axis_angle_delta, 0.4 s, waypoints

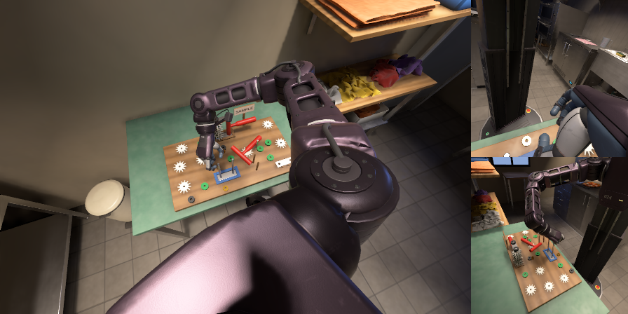R 340 -165 183, -38 -19 -91, -45 89 0, 18, tips 13 18 91, 14 61 92, 5 37 63, -8 34 55, -18 33 50. Base. Head -39 62. Camera 101 -45 711, 37 -30 -88, -64 -77 0

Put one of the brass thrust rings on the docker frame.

position: -2.7 1.5 -1.8; rotation: 0.05 -0.05 1.00 44.4; gripper: 1.9; thumb: 0.0 -0.1 0.0; index: 0.0 0.0 0.0; middle: 0.0 -0.1 0.0; ring: 0.0 0.0 0.0; little: 0.0 0.0 0.0
base: 0.0 0.0 0.0
